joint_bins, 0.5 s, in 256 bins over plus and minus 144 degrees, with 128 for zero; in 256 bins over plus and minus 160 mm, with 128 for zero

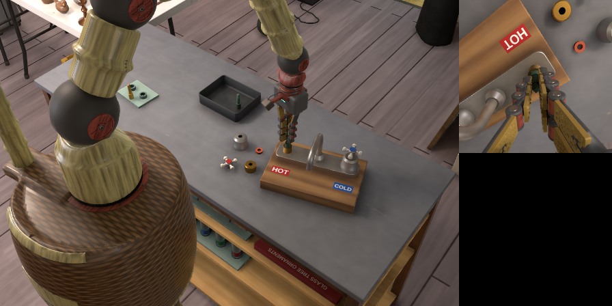R joints 17 34 41 80 0 24 4, 580 -163 125, 1 0 -100, 36 93 0, 9. Torso joints 431. Base. Camera -399 -636 1178, 57 40 -72, 54 -84 -4

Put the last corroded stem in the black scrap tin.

128 128 128 128 128 129 178 0 128 128 128 128
